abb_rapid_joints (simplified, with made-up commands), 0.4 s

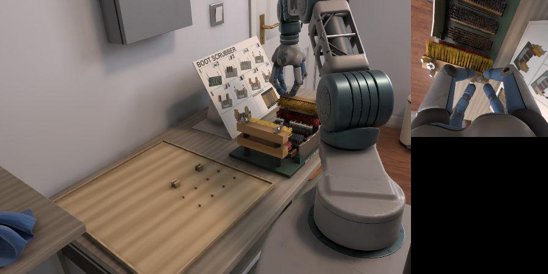R joints 65 -16 45 64 2 71 -20, 448 -526 152, -1 0 -100, 86 -51 -1, 32, tips 0 -25 157, 25 0 157, 0 26 158, -25 0 157. Torso joints 579. Base. Camera -45 499 584, 58 -67 -47, -78 -62 -8
MoveAbsJ [64.8,-15.6,44.6,64.2,1.6,71.4,-20.3], v10, fine, tool0;
g_MoveTo 32.2;
Set_thumb [0.0,-25.4,157.5];
Set_index [24.9,0.0,157.3];
Set_middle [0.0,25.8,157.8];
Set_ring [-25.2,0.0,157.3];
Set_torso [578.8];
Set_base [0.0,0.0,0.0];

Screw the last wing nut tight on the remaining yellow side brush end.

MoveAbsJ [64.8,-15.6,44.9,64.6,1.6,70.7,-20.0], v20, fine, tool0;
g_MoveTo 31.5;
Set_thumb [0.0,-25.3,157.0];
Set_index [25.2,0.0,156.8];
Set_middle [0.0,25.5,157.2];
Set_ring [-25.6,0.0,157.5];
